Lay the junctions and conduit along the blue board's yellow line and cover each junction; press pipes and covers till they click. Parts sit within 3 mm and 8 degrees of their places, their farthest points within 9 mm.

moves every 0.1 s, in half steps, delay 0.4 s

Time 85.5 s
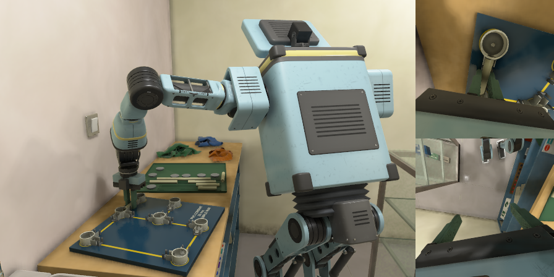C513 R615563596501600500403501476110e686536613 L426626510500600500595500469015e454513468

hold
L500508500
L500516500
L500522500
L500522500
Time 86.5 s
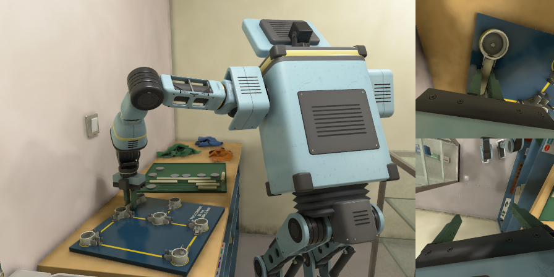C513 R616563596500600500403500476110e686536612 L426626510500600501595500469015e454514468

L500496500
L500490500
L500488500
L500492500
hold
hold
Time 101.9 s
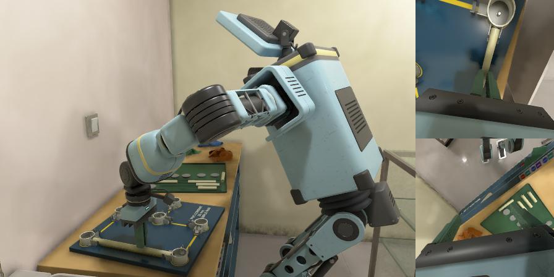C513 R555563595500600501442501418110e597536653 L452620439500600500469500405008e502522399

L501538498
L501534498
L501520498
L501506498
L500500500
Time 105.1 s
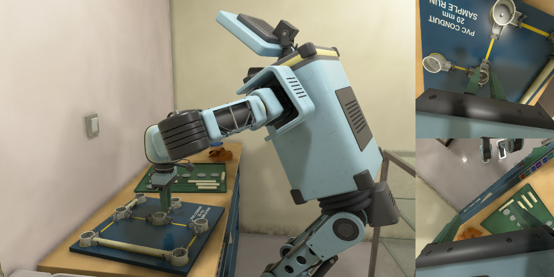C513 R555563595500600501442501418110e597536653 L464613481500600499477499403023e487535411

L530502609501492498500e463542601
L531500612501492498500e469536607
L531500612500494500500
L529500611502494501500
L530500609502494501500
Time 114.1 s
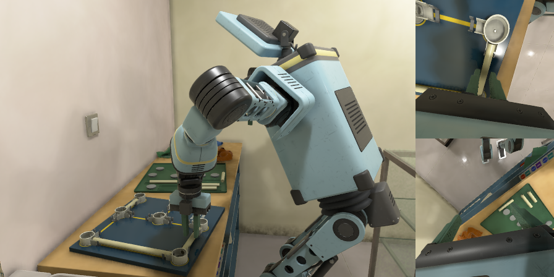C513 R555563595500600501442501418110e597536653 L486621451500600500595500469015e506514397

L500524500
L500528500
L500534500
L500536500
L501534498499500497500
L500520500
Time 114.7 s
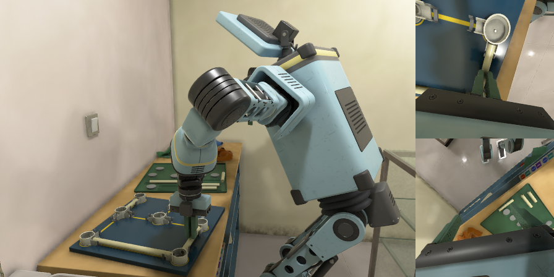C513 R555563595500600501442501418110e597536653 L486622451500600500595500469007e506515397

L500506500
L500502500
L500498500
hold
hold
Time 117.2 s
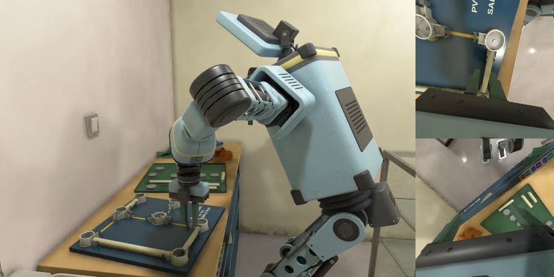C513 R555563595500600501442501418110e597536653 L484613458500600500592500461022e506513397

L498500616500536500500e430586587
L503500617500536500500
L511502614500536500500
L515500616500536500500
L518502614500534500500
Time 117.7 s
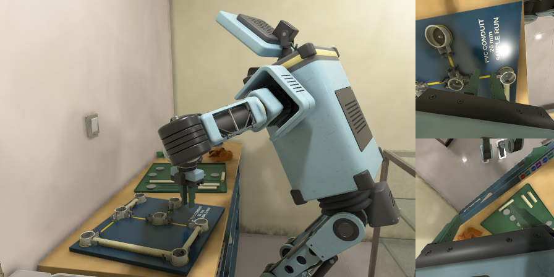C513 R555563595500600501442501418110e597536653 L482613489500600500575500434022e487538411

L521502613503534499500
L524500612503536499500e475530617
L525500613500536500500e481520623
L526500612500534500500
L529502611500534500500
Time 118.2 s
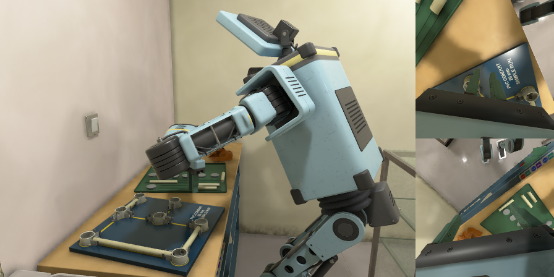C513 R555563595500600501442501418110e597536653 L485613519500600499549500413022e473557440

L530506609500536500500
L529514604502534501500
L525526585503528499500
L518530558503522499500
L507528529500514500500
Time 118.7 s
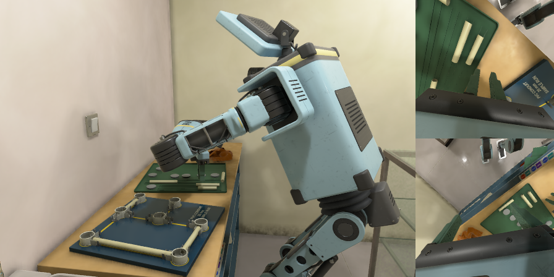C513 R555563595500600501442501418110e597536653 L493613549500600499518499402022e470563473

L501522510500508500500
hold
L500502500
hold
hold
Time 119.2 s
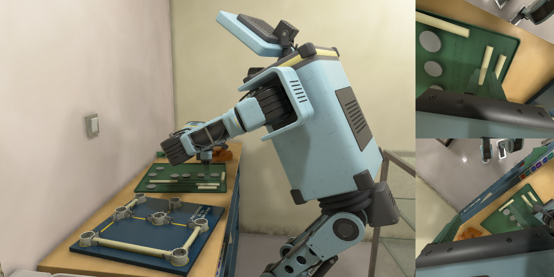C513 R555563595500600501442501418110e597536653 L498620566500600499497499400022e474565492

L503508499
L506518501
L506528501
L502530501
L501526498500502500500
L500518500
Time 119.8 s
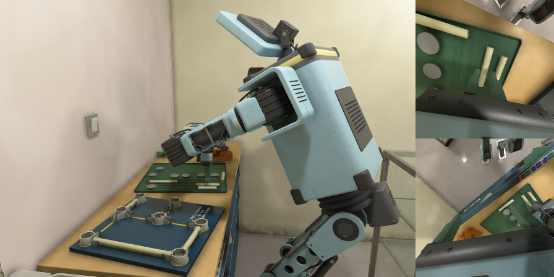C513 R555563595500600501442501418110e597536653 L498622566500600500497500400022e475566492

hold
hold
L500500500500500500484
hold
hold
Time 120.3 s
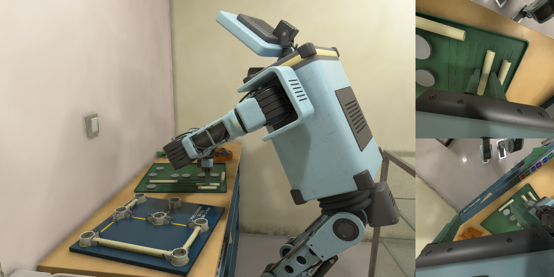C513 R555563595500600501442501418110e597536653 L499628566500600500496500400022e476568492

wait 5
L501500498
hold
hold
hold
L500482500
L499462497
L495444481500502500500
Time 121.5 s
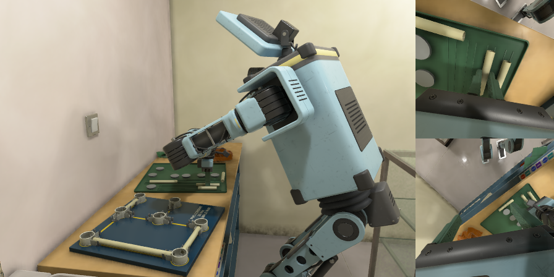C513 R555563595500600501442501418110e597536653 L499628566500600500496500400015e476569492

L490440460500504500500
L481454432500506500500
L477474411500508500500
L474490400498508499500
L474498400498508499500
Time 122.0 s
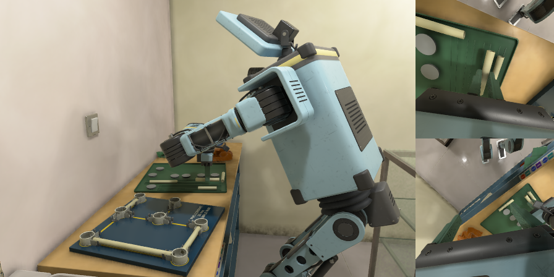C513 R555563595500600501442501418110e597536653 L498621564500600500495500400015e474566491

L474500400498508499500
L474500400500510500500
L474500400500510500500
L474500400498508499500
L474500400498508499500
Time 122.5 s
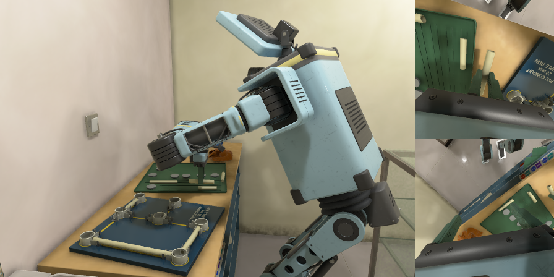C513 R555563595500600501442501418110e598536653 L491614539500600500488500401015e468560468

L474500400500510500500
L475500398500510500500
L474500400498508499500
L474502400498508499500
L475504403500508500500
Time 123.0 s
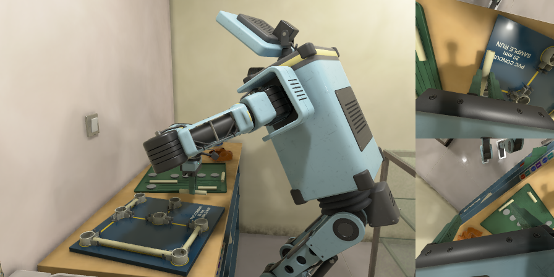C513 R555563595500600501442501418110e598536653 L484614512500600500479500402015e472552439

L479506415500506500500
L483508433500504500500
L489512455
L493512475498502499500
L496508491
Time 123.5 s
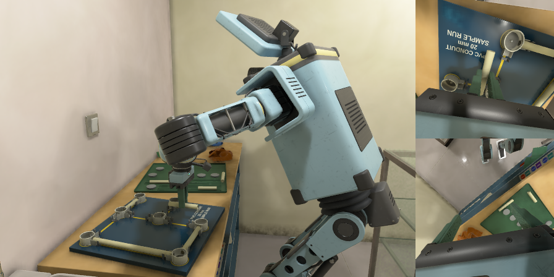C513 R555563595500600501442501418110e598536653 L477615486500600500471500404015e484538414

hold
L500500500
hold
hold
L502504501
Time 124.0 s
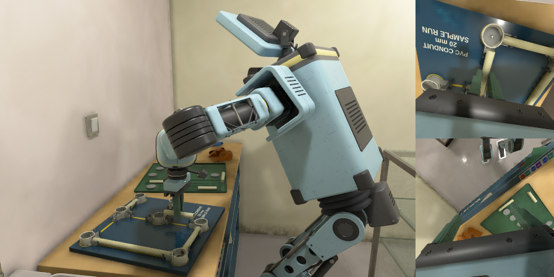C513 R555563595500600501442501418110e598536653 L474617477500600500469500405015e490533407

L504510500
L504518500
L502524501
L500526500502500501500
L500524500
L500516500
L500510500500500500510
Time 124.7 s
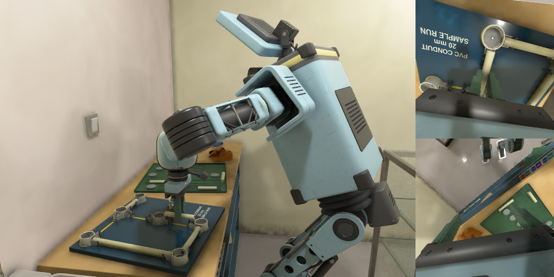C513 R555563595500600501442501418110e597536653 L475619477500600500469500405015e490534408

L500504500500500500508
hold
hold
L498498499
L498484499
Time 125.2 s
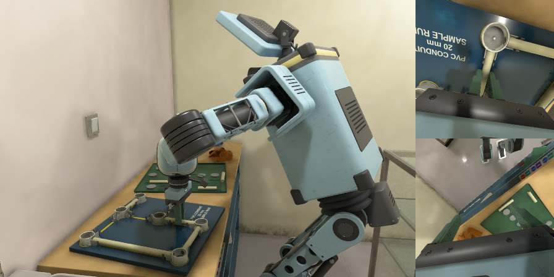C513 R555563595500600501442501418110e597536653 L475624477500600500469500405021e489536409

L500472500
L502480501
hold
hold
L500500500500500500486
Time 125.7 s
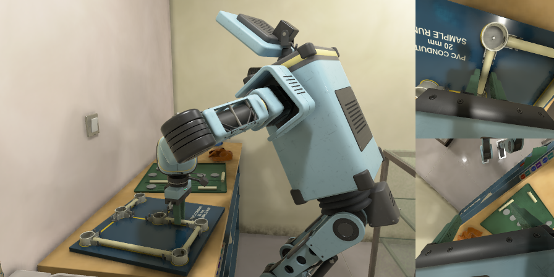C513 R555563595500600501442501418110e597536653 L475623477500600500469500405023e489535408

hold
hold
hold
L498506499
L498516499
L500526500
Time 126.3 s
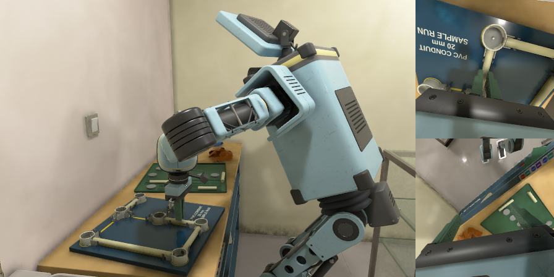C513 R555563595500600501442501418110e597536653 L475621477500600500469500405007e490534408

L502532501
L503536499
L503538499
L503528499499500497500
L503514499
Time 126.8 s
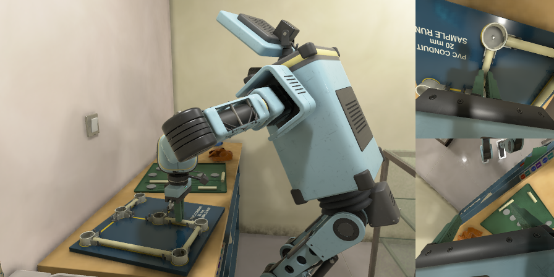C513 R555563595500600501442501418110e597536653 L475622477499600501469500405007e489535408

L503504499
L503500499
hold
L502500501
hold
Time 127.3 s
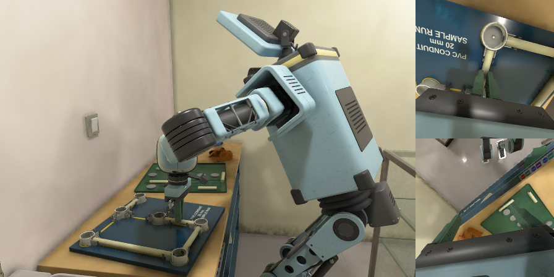C513 R555563595500600501442501418110e598536653 L475622477500600500469500405007e489535408

hold
hold
L500500500500500500515
hold
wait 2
L500494500
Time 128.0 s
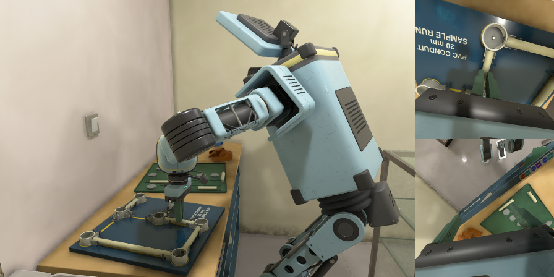C513 R555563595500600501442501418110e597536653 L475621477500600500469500405007e489535408

L500486500
L500476500
L500468500
L505468516500498500500
L513476546500496500500
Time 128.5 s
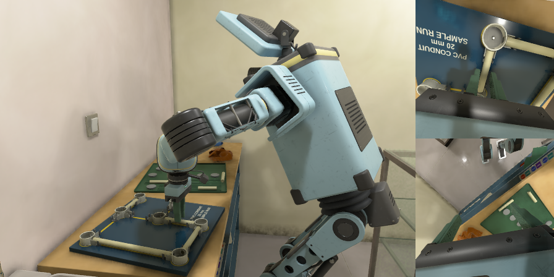C513 R555563595500600501442501418110e597536653 L475621477500600500469500405022e490535408

L519486575500494500500
L523494593500492500500e444552570
L528498601500490500500e441552584
L527500603500490500500e445552593
L528502601500490500500
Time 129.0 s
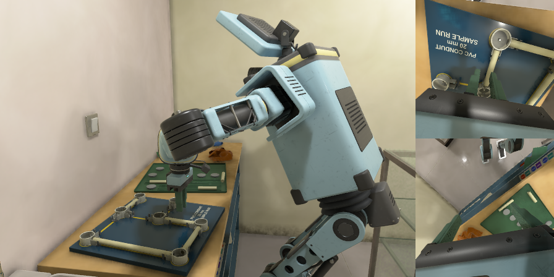C513 R555563595500600501442501418110e597536653 L477614484500600500471500404022e488535409

L528502601500490500500
L528500601502490501500
L527500603502488501500
L527500603500488500500
L528500601500490500500
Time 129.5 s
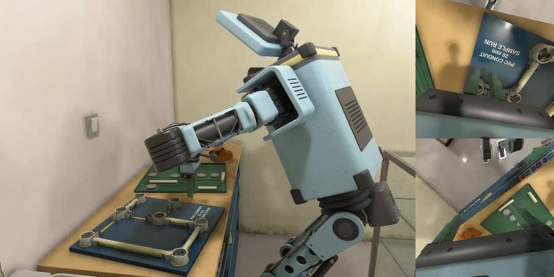C513 R555563595500600501442501418110e598536653 L484613510500600500480500402022e474549431

L528504601502490501500
L528508601502490501500
L525516590500492500500e509514594
L520526571500494500500
L513530546
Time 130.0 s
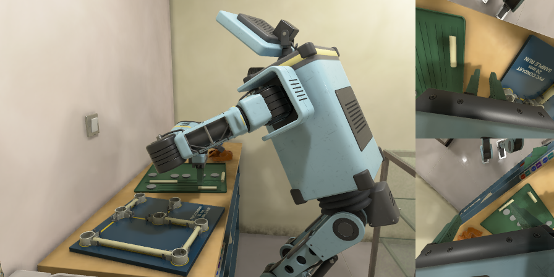C513 R555563595500600501442501418110e598536653 L492613538500600500490500401022e469560461

L508526523502498501500
L502518508
hold
L498502499
hold
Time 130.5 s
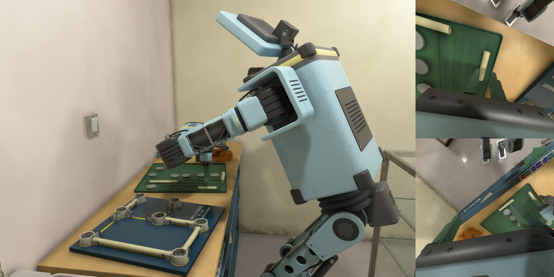C513 R555563595500600501442501418110e597536653 L498619557500600500496500400022e472565483

L500500500
L502504501
L502514501
L503524499
L503530499
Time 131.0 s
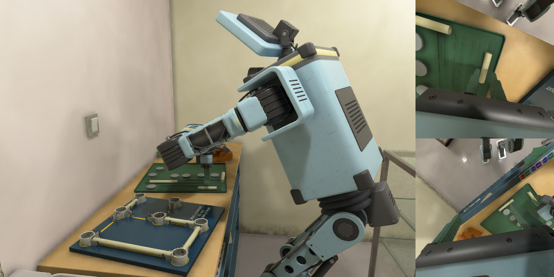C513 R555563595500600501442501418110e598536653 L498620557500600500496500400022e472566484

L500528500
L500522500
L500512500
hold
hold
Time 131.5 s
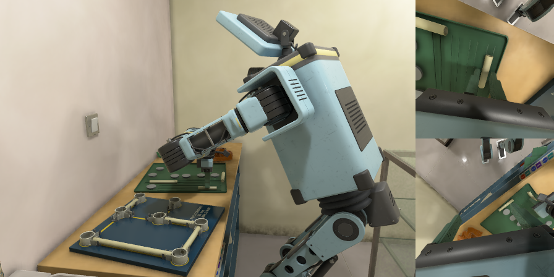C513 R555563595500600501442501418110e598536653 L498626557500600500496500400022e473568484

L500500500500502500484
hold
hold
hold
L500500500
hold
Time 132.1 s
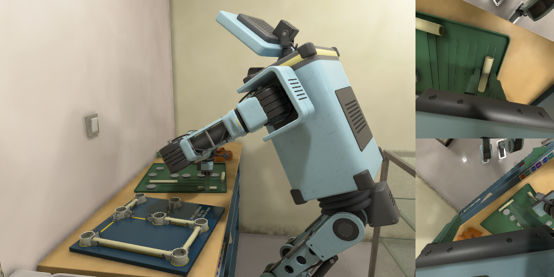C513 R555563595500600501442501418110e598536653 L498628557500600500495500400016e474569484

hold
L500482500
L499462497500496500500
L491448488500484500500
L484446475500470500500
L475456458500464500500
L467472445500462500500
L462486437498462499500
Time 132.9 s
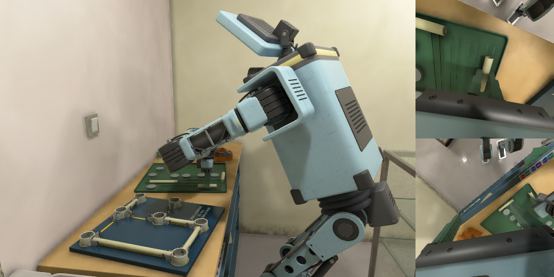C513 R555563595500600501442501418110e598536653 L498624557500600500496500400015e473567483

L460494436498462499500
L461500434500462500500
L463500435500462500500
L463500435500464500500
L462500437500464500500
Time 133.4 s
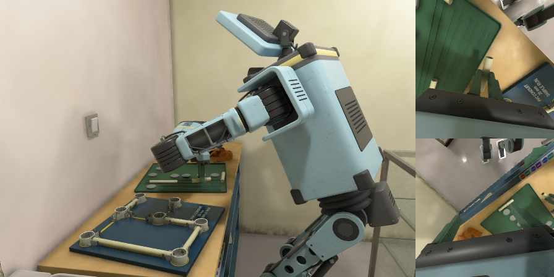C513 R555563595500600501442501418110e598536653 L491614545500600500528500404015e470563471

L460500436499462502500
L460500436499462502500
L460500436500464500500
L463500435500464500500
L463502435500462500500
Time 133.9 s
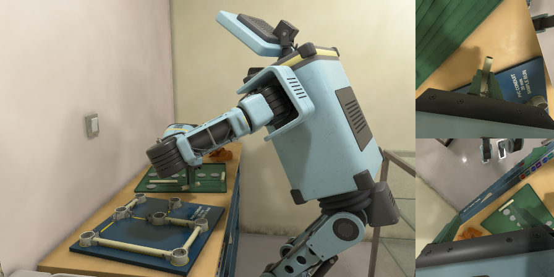C513 R555563595500600501442501418110e598536653 L480614528500600500559500419015e471560451

L462502437500462500500
L461504439500464500500
L465508444500468500500
L475512458499474502500
L486512476499484502500
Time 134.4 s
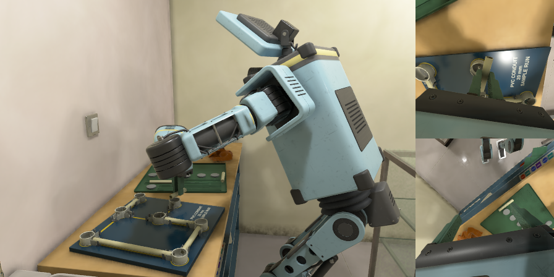C513 R555563595500600501442501418110e598536653 L470614511500600500583500445015e475554434

L494508490500492500500
hold
hold
hold
L502506501
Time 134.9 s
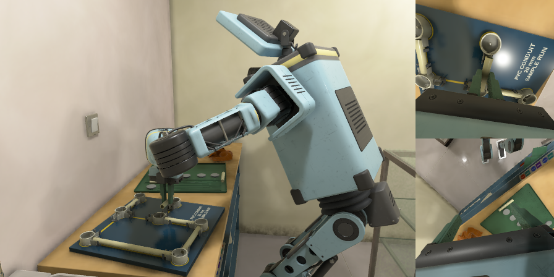C513 R555563595500600501442501418110e598536653 L462616499500600500595500468015e479549424

L503512502
L502518501
L500522500
L500526500500502500500
L500524500
L500516500
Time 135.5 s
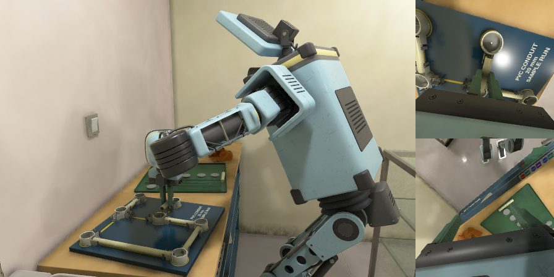C513 R555563595500600501442501418110e598536653 L462618498500600500595500470015e479550424

L502510501500500500510
L502504501500500500508
hold
hold
L500498500
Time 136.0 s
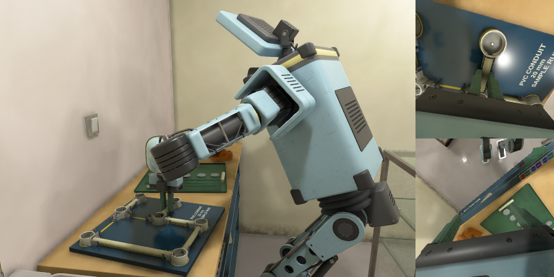C513 R555563595500600501442501418110e598536653 L462624498500600500595500469015e479552425

L500486500
L500472500
L500478500
hold
hold
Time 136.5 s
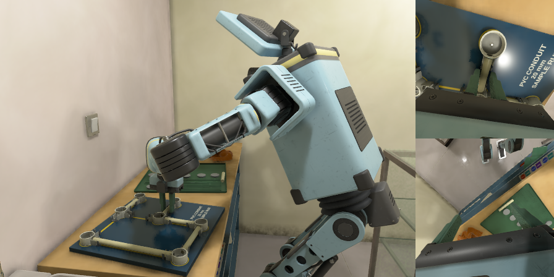C513 R555563595500600501442501418110e598536653 L462624498500600500595500469023e479552425

L498500499500500500486
hold
hold
hold
L500502500
L500512500
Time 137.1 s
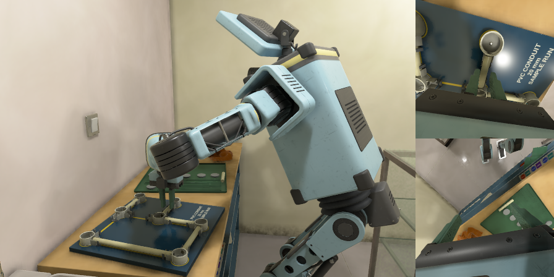C513 R555563595500600501442501418110e598536653 L462620498500600500595500469019e479551424

L500524500
L500528500
L501536498
L503538499
L503536499
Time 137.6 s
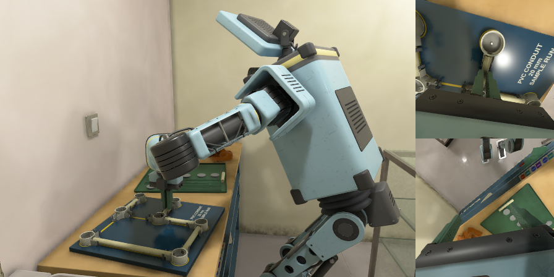C513 R555563595500600501442501418110e598536653 L462621498500600500595500469007e479551424

L503522499
L501508498
L500502500
L500500500
L500498500
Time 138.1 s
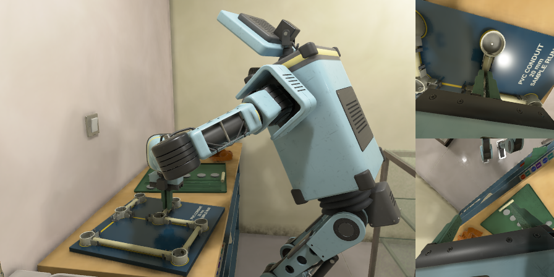C513 R555563595500600501442501418110e598536653 L462622498499600501595501469006e480551424

hold
hold
hold
R503500511500502500500 L500500500500500500515
R510500524500506500500e538484510
R521500544500514500500e572468515 L500490500
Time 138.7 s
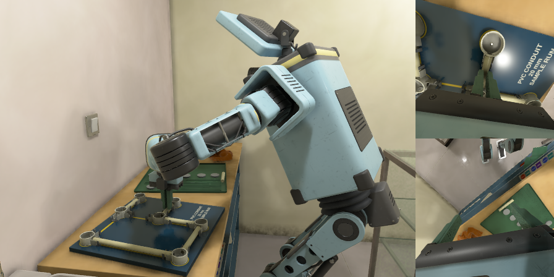C513 R555563595500600501442501418110e598536653 L462621498500600500595500469007e479551424

R532500562500518500500e600460515 L502480501
R542500572500520500500e612476509 L502472501
R546500572500522500500e608492499 L504468505
R545500562501520498500e598494493 L515472527500498500500e487498518
R540500550501518498500 L530482556500496500500
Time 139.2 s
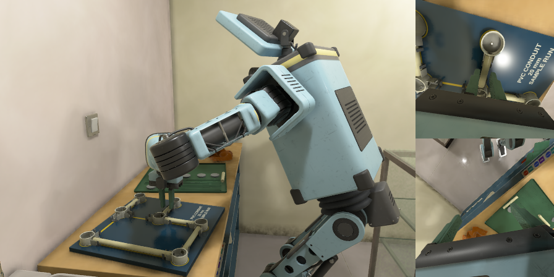C513 R558563602500600501436501423110e606533655 L462620498500600500595500469022e479551424

R529500535502512501500 L542490579500494500500
R518502522500508500500 L551498589500494500500
L553500592500494500500
R501500503 L553502592500494500500
L551502593500494500500
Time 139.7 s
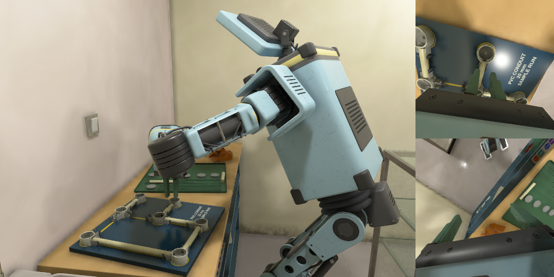C513 R569563618500600500424500435110e633528655 L467613506500600500596500471022e477551428

L552500594500494500500
L553500592500492500500e495526603
L552500591500492500500
L553500592500494500500
L553500592500494500500
